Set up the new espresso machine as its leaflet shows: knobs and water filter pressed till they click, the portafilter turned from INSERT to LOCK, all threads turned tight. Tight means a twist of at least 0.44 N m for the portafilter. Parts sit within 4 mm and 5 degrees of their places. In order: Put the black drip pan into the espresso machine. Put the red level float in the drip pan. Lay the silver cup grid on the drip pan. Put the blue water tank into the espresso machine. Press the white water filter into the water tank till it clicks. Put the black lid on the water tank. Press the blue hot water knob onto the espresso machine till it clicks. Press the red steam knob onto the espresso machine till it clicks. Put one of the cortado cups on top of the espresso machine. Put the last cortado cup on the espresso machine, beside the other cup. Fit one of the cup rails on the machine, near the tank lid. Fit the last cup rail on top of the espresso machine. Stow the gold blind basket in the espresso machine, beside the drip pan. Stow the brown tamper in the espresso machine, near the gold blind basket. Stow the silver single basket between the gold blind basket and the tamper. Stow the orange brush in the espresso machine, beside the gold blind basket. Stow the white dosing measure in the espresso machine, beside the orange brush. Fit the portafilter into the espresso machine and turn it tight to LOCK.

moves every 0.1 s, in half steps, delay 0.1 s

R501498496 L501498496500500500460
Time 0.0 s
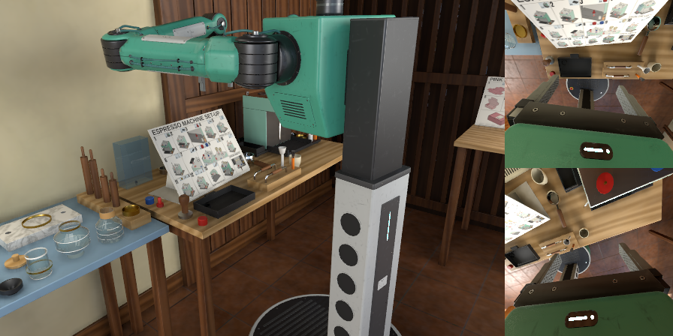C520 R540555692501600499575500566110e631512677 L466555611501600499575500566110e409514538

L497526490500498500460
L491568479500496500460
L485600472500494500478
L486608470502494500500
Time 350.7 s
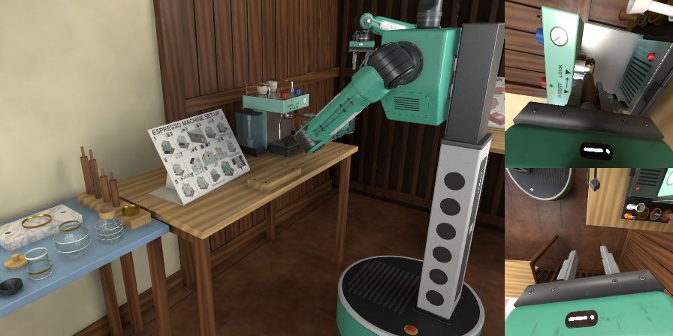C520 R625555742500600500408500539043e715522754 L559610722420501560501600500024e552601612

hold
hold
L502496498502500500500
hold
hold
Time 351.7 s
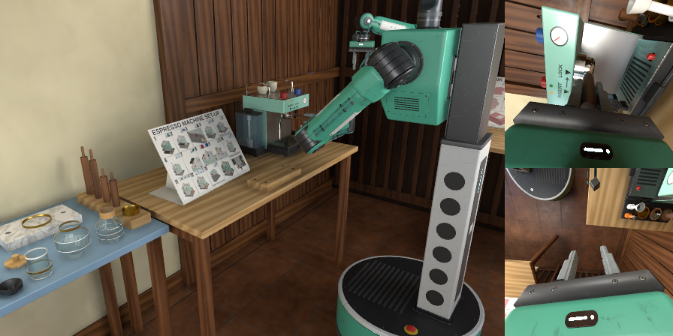C520 R625555742500600500408500540043e715522754 L559610722420501560501600500024e552601611

L500496498502500500519
L500498498500500500500
hold
hold
hold
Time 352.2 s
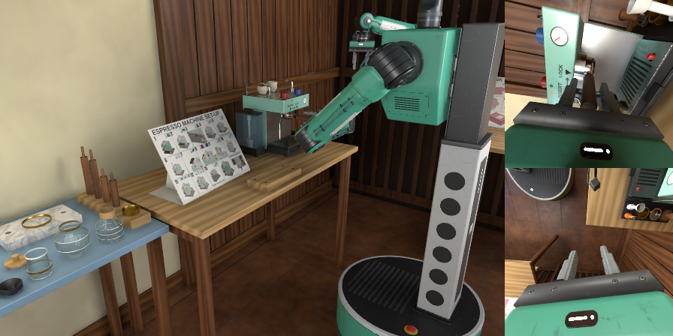C520 R625555742500600500408500540043e715522754 L559610722420501560501600500043e552601611

L501498496
hold
L511498491502500502500
L528498483
L546498472
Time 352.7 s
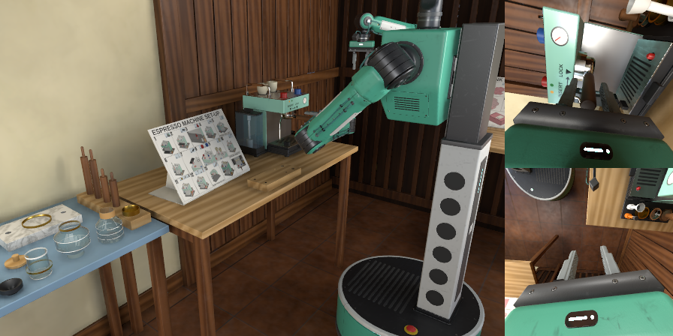C520 R625555742500600500408500540043e715522754 L561610721420500560500600501043e553602611

L556496459
L560498453e515516492
L561498449e515516492
L563498450e519518492
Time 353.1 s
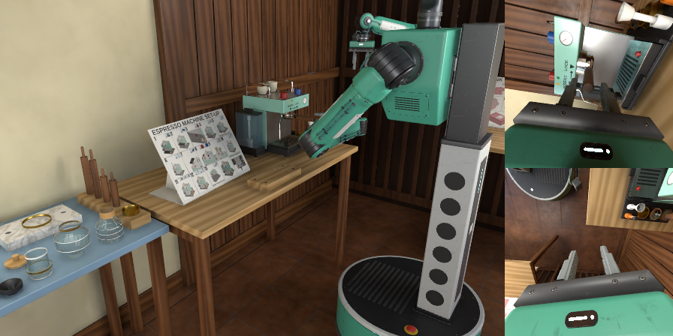C520 R625555742500600500408500540043e715522754 L572610714420500561500600501043e555605609

L563498450e523520491
L565498450e535530482
L563498452e551544466
L545500461e547540468
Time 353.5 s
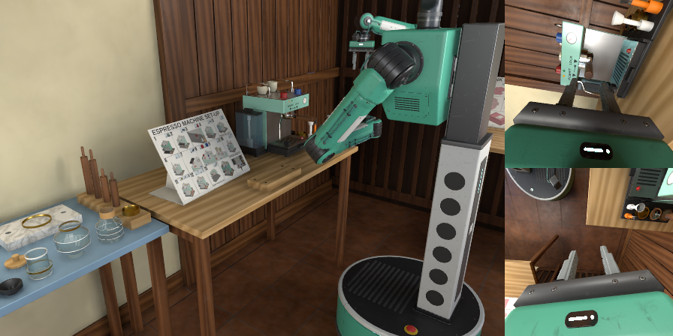C520 R625555742500600500408500540043e715522754 L585610703420500561500600501043e560610607

L521498480e524520483
L503498494
hold
hold
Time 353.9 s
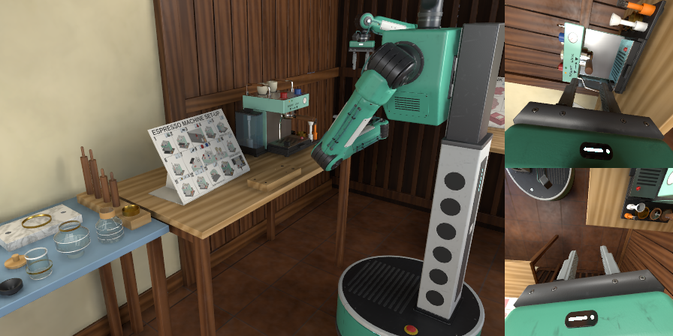C520 R625555742500600500408500540043e715522754 L590610700420500560500600501043e566615602

hold
hold
hold
hold
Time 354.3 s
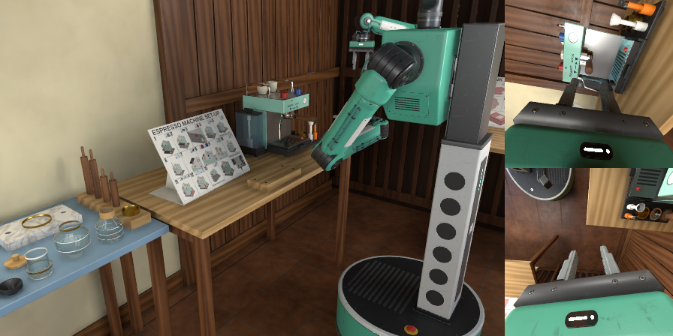C520 R625555742500600500408500540043e715522754 L590609700420500560500600501043e566615602

hold
hold
hold
hold
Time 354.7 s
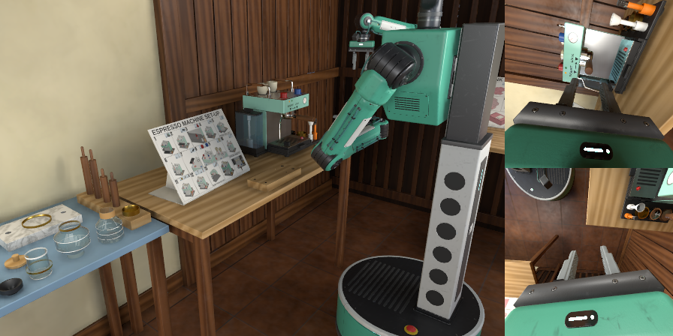C520 R625555742500600500408500540043e715522754 L590610700420500560500600501043e566615602

hold
hold
hold
hold
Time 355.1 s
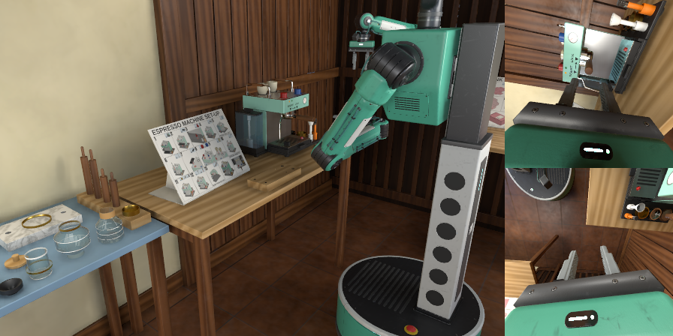C520 R625555742500600500408500540043e715522754 L590609700420500560500600501043e566615602

done
